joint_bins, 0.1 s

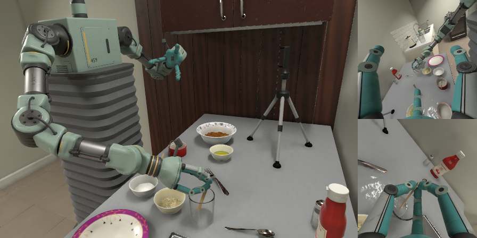R joints 39 40 -64 72 -139 4 -82, 668 -224 133, 81 43 -40, 51 -85 10, 4, tips 0 -11 147, 7 6 146, -8 6 146. L joints 0 53 3 136 -78 54 -147, 357 149 440, 28 -96 -7, -96 -29 5, 142, tips 0 82 147, 71 -41 147, -71 -41 147. Torso joints 496. Camera 882 -775 555, -44 83 -34, 89 45 -6

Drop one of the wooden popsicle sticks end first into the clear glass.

128 128 128 128 128 128 128 22 128 126 128 131 129 128 126 129 128 128 128 128 128 128 128 128 255 128 128 128 128 128 128 128 128 128 128
